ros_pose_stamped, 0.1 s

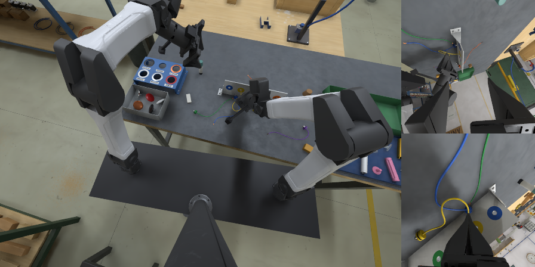R 451 -102 47, 69 16 -71, 45 67 59, 0. L 500 93 239, 20 -77 -60, 96 4 27, 75. Camera 9 9 680, 36 6 -93, 16 -99 0
right_pose: {position: {x: 0.4513, y: -0.1022, z: 0.0471}, orientation: {x: 0.343, y: 0.857, z: 0.219, w: 0.315}}
right_gripper: {position: 0.0000}
left_pose: {position: {x: 0.5000, y: 0.0931, z: 0.2387}, orientation: {x: 0.662, y: 0.602, z: -0.208, w: 0.395}}
left_gripper: {position: 0.0750}

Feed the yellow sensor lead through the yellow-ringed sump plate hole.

right_pose: {position: {x: 0.4554, y: -0.1003, z: 0.0475}, orientation: {x: 0.343, y: 0.853, z: 0.226, w: 0.321}}
left_pose: {position: {x: 0.4999, y: 0.0930, z: 0.2387}, orientation: {x: 0.662, y: 0.602, z: -0.208, w: 0.394}}
